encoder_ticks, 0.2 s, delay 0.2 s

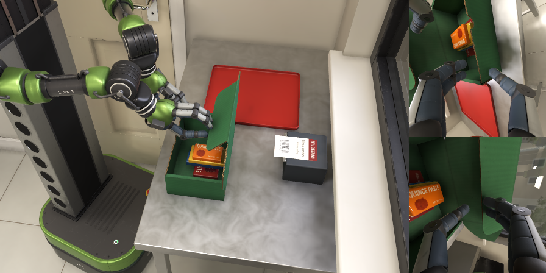R joints -24 -15 113 -3 -67 4, 520 -39 175, 89 33 -32, 29 12 95, 27, tips 0 -24 145, 12 18 145, -12 21 146. L joints -40 -18 114 -2 -91 34, 393 32 98, 70 -9 -70, -70 7 -71, 40, tips 0 29 145, 12 -28 146, -12 -28 147. Torso joints 813. Base. Camera 860 -677 985, -31 57 -76, 89 46 -1
1774,1881,3330,2017,1291,2088,27,0,-24,145,12,18,145,-12,21,146,1588,1849,3342,2021,1009,2431,40,0,29,145,12,-28,146,-12,-28,147,813,0,0,2048

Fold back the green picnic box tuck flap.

1895,1827,3413,2101,1226,1942,28,0,-24,146,12,22,146,-12,19,146,1788,1793,3485,2053,960,2265,40,0,30,145,12,-27,146,-12,-27,147,813,0,0,2048
